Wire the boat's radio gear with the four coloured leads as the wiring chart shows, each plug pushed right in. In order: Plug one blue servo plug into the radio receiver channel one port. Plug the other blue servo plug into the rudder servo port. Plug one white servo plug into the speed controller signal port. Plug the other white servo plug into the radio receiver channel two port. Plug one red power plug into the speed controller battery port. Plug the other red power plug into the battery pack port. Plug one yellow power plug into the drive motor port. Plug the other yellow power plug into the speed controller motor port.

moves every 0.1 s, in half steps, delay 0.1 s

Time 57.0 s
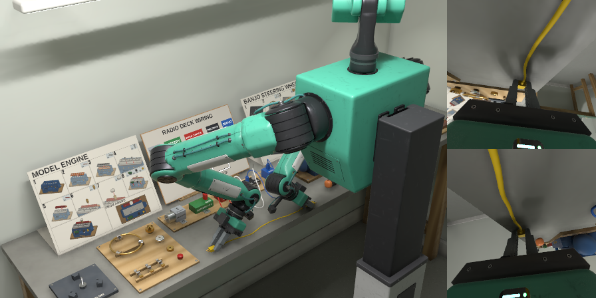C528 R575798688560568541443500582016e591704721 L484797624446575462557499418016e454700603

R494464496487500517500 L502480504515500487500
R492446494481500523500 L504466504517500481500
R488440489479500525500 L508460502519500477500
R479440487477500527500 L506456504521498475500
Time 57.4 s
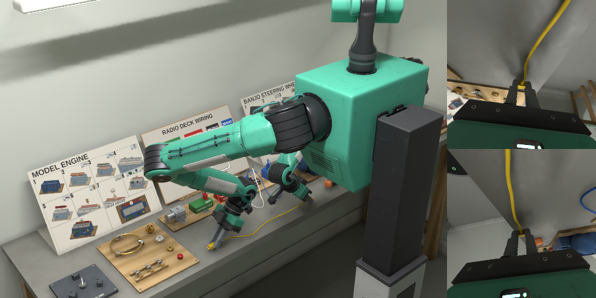C528 R574791687552578535443501582016e596698727 L484794625453583468557501418016e450695597

R469444486477500529500 L504456508521498473500
R459456486477500529500 L499458514521500473500
R453466486476498531500 L497460516521500473500
R451472486476498531500 L493466518521500473500
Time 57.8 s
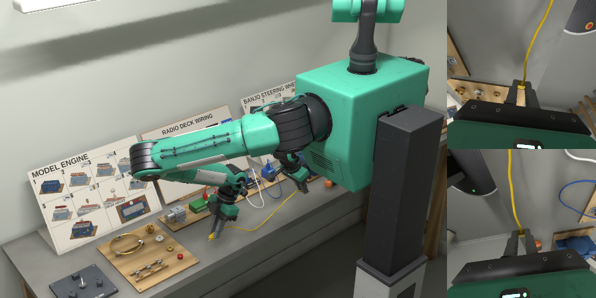C528 R567779684534592521442503582016e605689735 L485784627472594482558502419016e443685582

R451474484474500531500 L491468524523500473500
R451478484474500531500 L487472525521498473500
R451480486476498531500 L485476527521498473500
R449480488476498531500 L483480527521500473500
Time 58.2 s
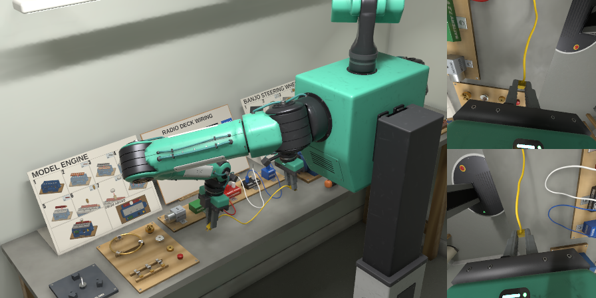C528 R555774681511599504441504581016e614687739 L483778632492600497559502419016e441678568

R449480488476500531500e534500508 L483482527521500473500e500478460
R448484490476500531500 L483482527521500473500
R448486492478498531500 L483482527521500473500
R448488494478498531500 L481484527521498473500
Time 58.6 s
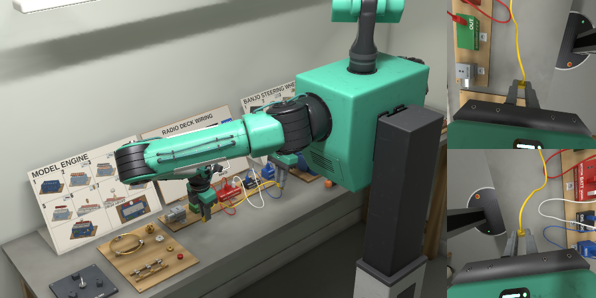C528 R545770679491599489440504580016e621688740 L479774638510599511560502420016e441674558

R448490496476500533500 L479484527521498473500
R448492498476500533500 L479486525521500471500
R450494498476500531500 L481488525521500471500
R450496498476500531500 L479488527521500473500
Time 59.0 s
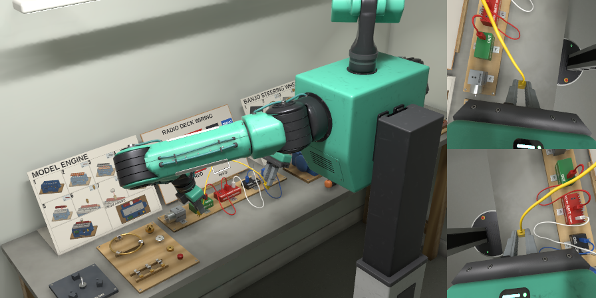C528 R531768678466589471438502579016e627692739 L474771645533590527561502421016e441673552

R444498499478500531500e506524490 L479488527521500473500
R434500503485500525500e479520489 L479490525521500471500
R420500508489500518500 L475490527519498473500
R411502522 L466488540515498479500
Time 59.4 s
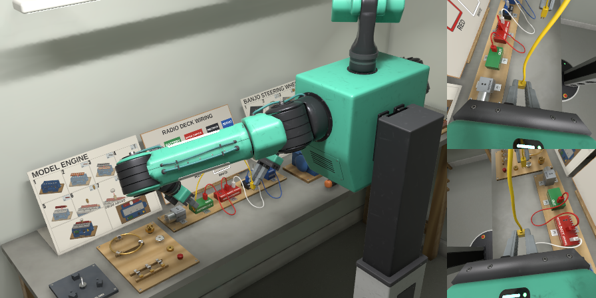C528 R518768679448575459438500578016e628697737 L469769651551576540562500421016e443678550

R410502540 L457488556511500488500e498526548
R421504558 L455490562e495520560
R433506569 L455490562502500498500e495514566
R447504568 L459494556
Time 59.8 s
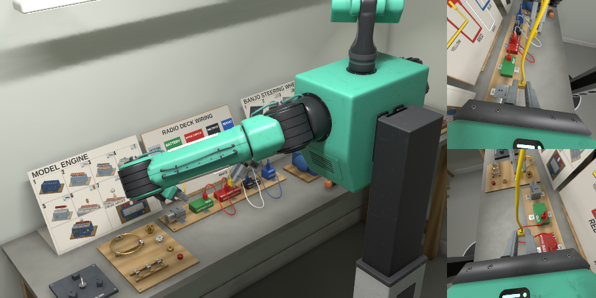C528 R499769687446572457438501578016e615699734 L459767662558567546562500422016e443684558

R457506556 L466504546
R470522539 L481520527
R485536519 L494534510
R496538508 L500534500
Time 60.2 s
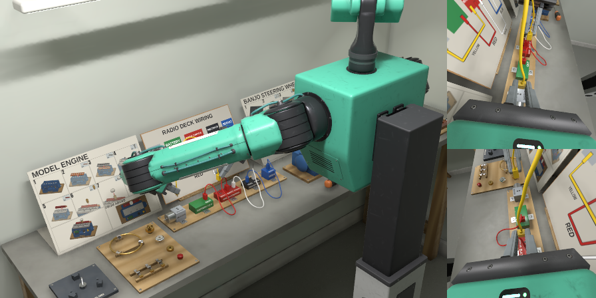C528 R489772700446572456438501578016e607702730 L451769672559566546562500422016e443687569

R502532500 L504526500
R504522500 L504516500
R504512500 L504510500
R502504500
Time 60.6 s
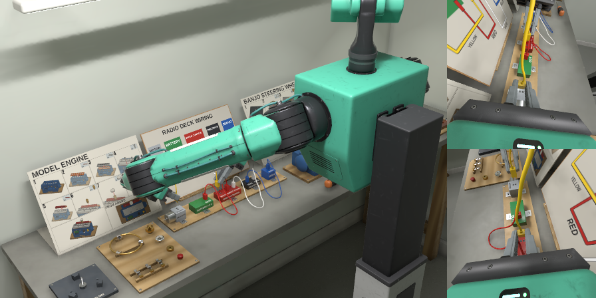C528 R488780701446572457438500578016e606707727 L451775672559566546562500422016e444691571

hold
hold
hold
hold
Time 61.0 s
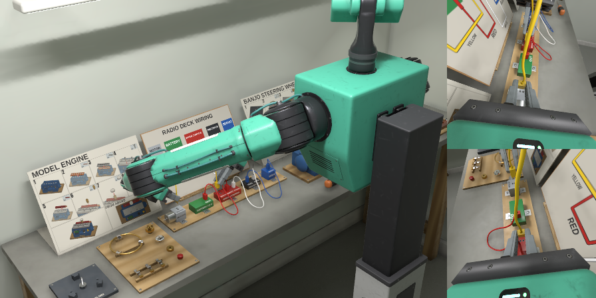C528 R488780701446572457438500578016e605707726 L451776672559566546562500422016e445691571

R504496500
R506496500 L504496500
hold
R504498500
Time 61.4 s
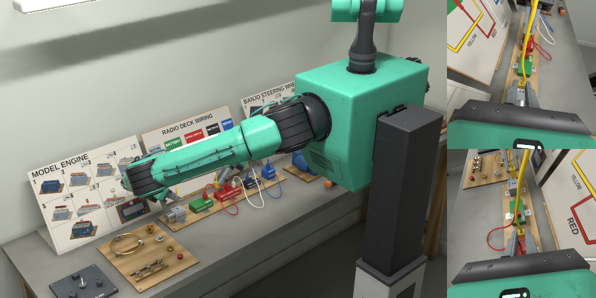C528 R488780701446572457438500578016e606707726 L451776672559566546562500422016e445691571

hold
L504498500
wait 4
R510506500 L504506492
R518512501500500502500 L505514486498500502500
R516516501 L503516488
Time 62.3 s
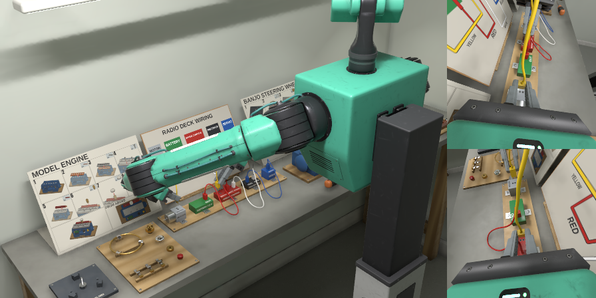C528 R489781701446572457438500578016e606707726 L452777672559566546562500422016e445691571

R510516500 L504514494
R506514500 L504512498
R502510500 L502510500
R502510500 L502510500
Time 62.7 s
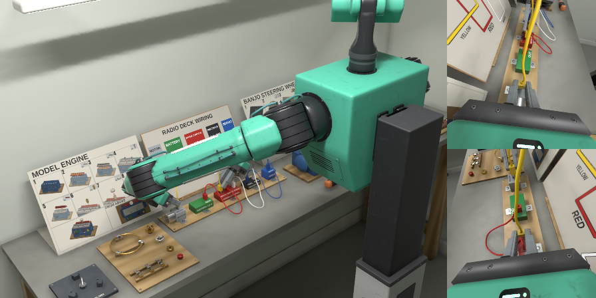C528 R491785701446572457438500578016e608710725 L452780670558567546562500422016e445693571

R502510500 L504508498
L504506498
R504506498
hold
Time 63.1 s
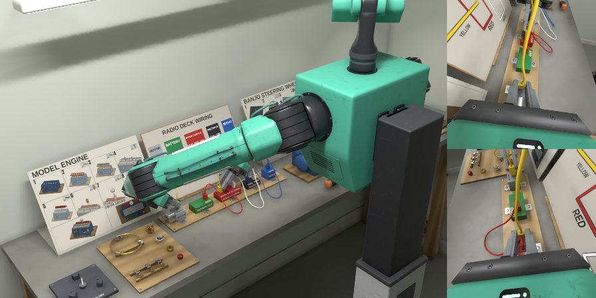C528 R490786701445571457438500578016e607711724 L451782670558567546562500422016e446694571

hold
R504512498 L504512500
R502518498 L504518500
R502524498 L504522498
R502528498 L504526498
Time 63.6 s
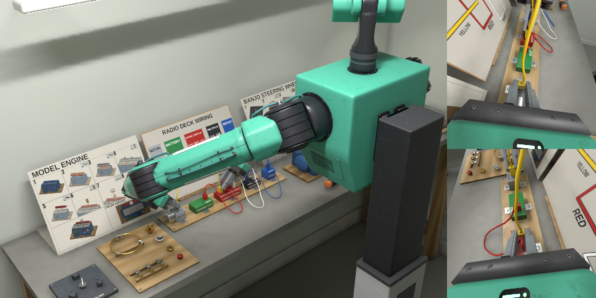C528 R490786701445571457438500579016e607711724 L451782671558567546562500422016e446695572

R502532498 L504532498
R502530500 L504528500
R502532500 L504530500
hold
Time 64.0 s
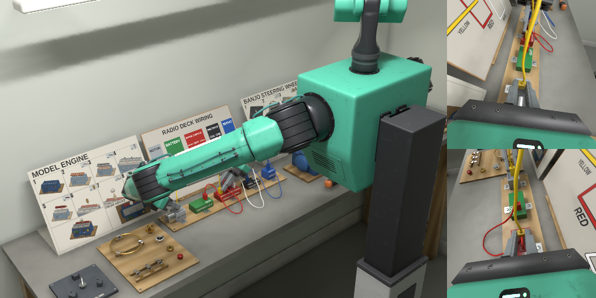C528 R490787701444570456438499578016e607713723 L451783670559566547562500422016e447697573

hold
R502516498 L504514498
R502502498 L504500498
R502498498 L504496498
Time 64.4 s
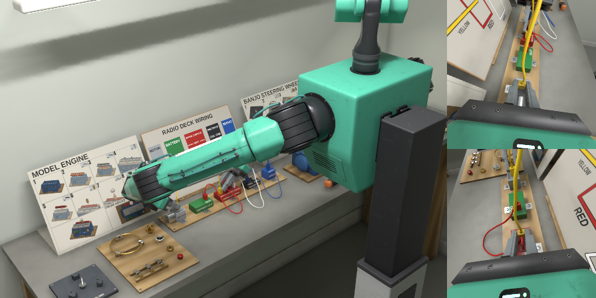C528 R490787701444570456438499578016e607713723 L451783670559566547562500422016e447697573

hold
L504494498
hold
hold
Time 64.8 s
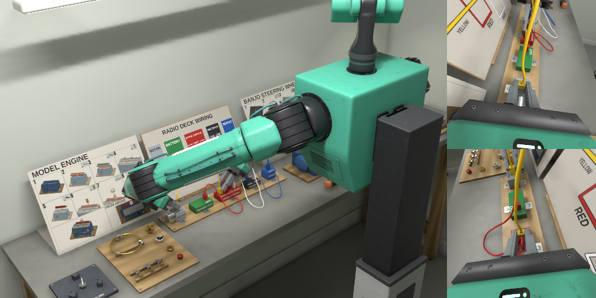C528 R490787701445572457438500578016e607712724 L451783671558567546562500422016e446695572

R504498500502500500512 L504494500500500500512
hold
R502496498500500500500
R502498498 L502500498
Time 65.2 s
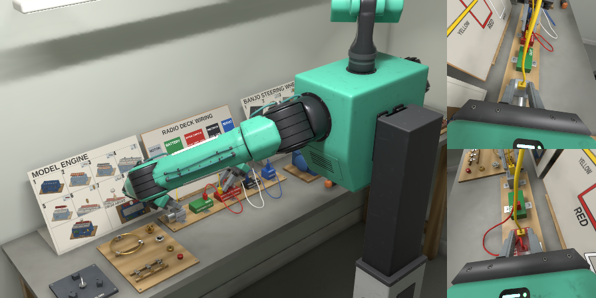C528 R490787701445572457438500578028e607711724 L452783671558567546562500422028e446695572

hold
hold
hold
hold
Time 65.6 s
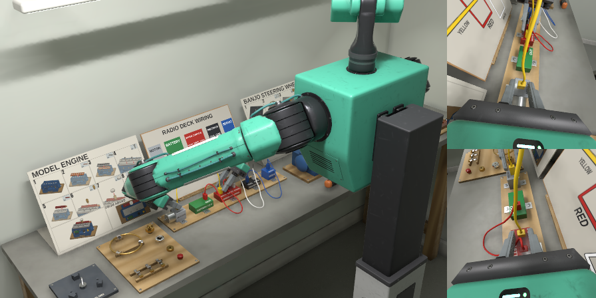C528 R490787701446572457438500578028e607711724 L451783671558567546562500422028e446695572

L504498498
R508490502 L498490494
R518474511 L489474485
R524456507 L489456479e489472481
R524444495 L503444476e487462471
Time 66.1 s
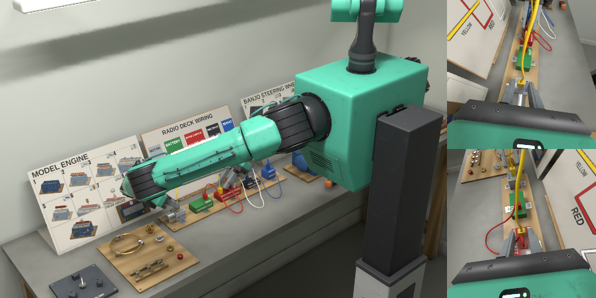C528 R492785702446572457438500578028e609710726 L450781669558567546562500422028e445693570

R531448473 L526448467
R546468450 L545466446
R559482433500502498500 L557482429498496502500
R566486425500508496500 L560484423494490504500
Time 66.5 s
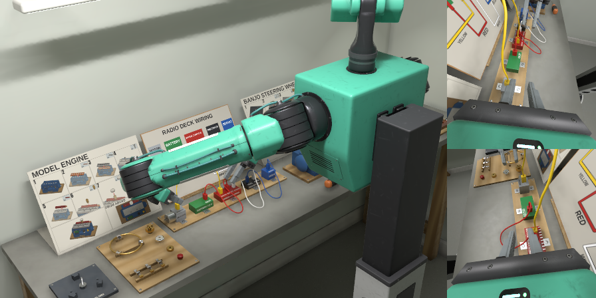C528 R500775695445572458438500579028e616704732 L456771659557568546563500422028e443685559

R571480429502518492500e537486516 L554478420490482506500
R575472438505526486500e550510504 L546468420488474509500
R576460450505532486532 L536456422485470511532
R574448463505534488500 L524446425486470509500
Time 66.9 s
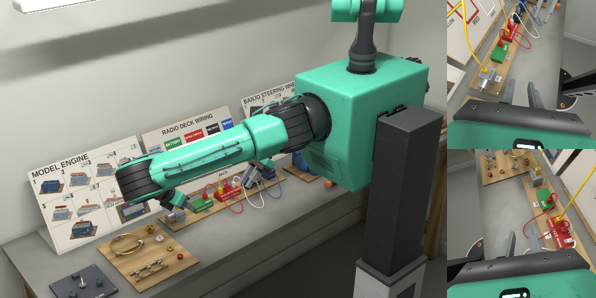C528 R515770680445577468451502587031e626702735 L466765642545575549575498433028e445675540

R571442473505534488500 L514442427486468509500
R569442479505534488500 L509440428486468509500
R563446483504530490500 L507444436488470507500
R551454486504524494500 L504454450492476508500
